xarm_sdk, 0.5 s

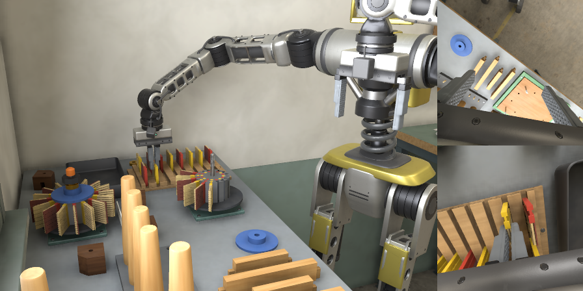R 376 -529 64, -1 0 -100, 91 -41 -1, 6. L 369 164 358, 0 0 -100, 0 100 0, 110. Base. Camera 1144 577 585, -65 -69 -32, -73 69 0
right.set_servo_cartesian([376.3, -529.0, 64.2, -179.6, -0.1, 65.9])
right.set_gripper_position(47)
left.set_servo_cartesian([368.8, 164.0, 357.6, -180.0, 0.0, -179.9])
left.set_gripper_position(850)
base.move(0.0, 0.0, 0.0)

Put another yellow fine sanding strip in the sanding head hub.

right.set_servo_cartesian([373.4, -505.2, 129.7, -179.7, 0.3, 69.3])
right.set_gripper_position(0)
left.set_servo_cartesian([368.7, 164.1, 357.7, -180.0, 0.0, -179.9])
